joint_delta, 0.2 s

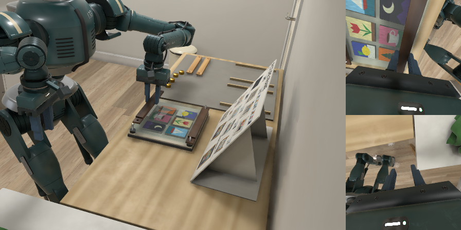R joints 87 82 -70 128 -79 103 -152, 326 -333 975, 1 2 -100, 31 -95 -2, 40. L joints 72 43 -75 128 81 -100 8, 339 136 875, 0 0 -100, -96 -27 0, 25. Torso joints 330. Base. Camera 994 -842 1504, -43 75 -51, 84 53 7

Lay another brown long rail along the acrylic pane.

R499501499501499499500500 L500502496500497506498475 B500500500
